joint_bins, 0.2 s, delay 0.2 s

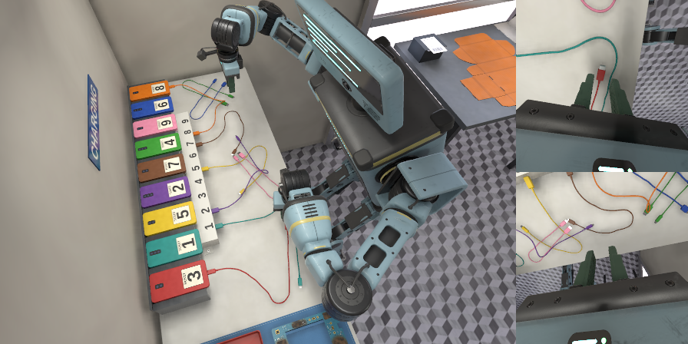R joints 134 66 -80 114 108 -109 53, 418 -333 1096, 1 1 -100, -1 -100 -1, 23. L joints 118 38 -93 133 88 -88 -11, 348 126 919, 1 1 -100, -96 29 -1, 27. Torso joints 407. Base. Camera 566 494 1857, -15 -51 -85, -96 29 0

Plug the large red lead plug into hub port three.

128 128 128 128 128 128 128 54 119 134 121 127 114 132 122 56 128 128 128 128
